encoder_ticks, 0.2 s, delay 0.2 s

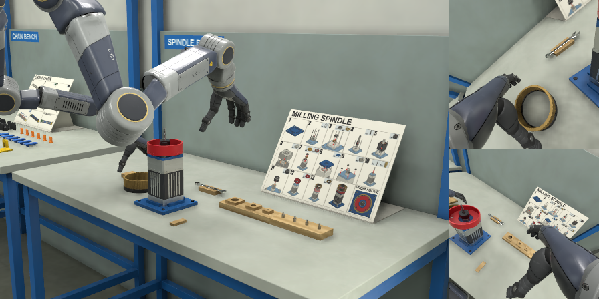R joints 76 36 -71 101 53 -74 -1, 476 -262 1136, -6 25 -97, 98 19 -1, 96, tips 15 -23 117, 21 117 118, 4 117 119, -13 117 115, -28 114 95. L joints 42 26 -66 63 11 -40 23, 555 197 922, -1 -1 -100, -100 1 1, 96, tips 14 27 114, 21 -122 114, 4 -122 116, -12 -122 111, -29 -119 91. Torso joints 843. Base. Camera -478 -1222 1382, 70 68 -22, 70 -71 1
2918,2456,1245,3195,2647,1201,2037,96,15,-23,117,21,117,118,4,117,119,-13,117,115,-28,114,95,2521,2340,1295,2765,2175,1591,2306,96,14,27,114,21,-122,114,4,-122,116,-12,-122,111,-29,-119,91,843,0,0,2048

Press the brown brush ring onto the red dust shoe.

2962,2536,1325,3071,2843,1149,1856,96,15,-23,116,21,117,117,4,117,119,-13,117,116,-28,115,95,2479,2343,1310,2729,2136,1611,2358,96,15,28,113,22,-121,114,4,-122,116,-12,-122,111,-29,-119,91,843,0,0,2048
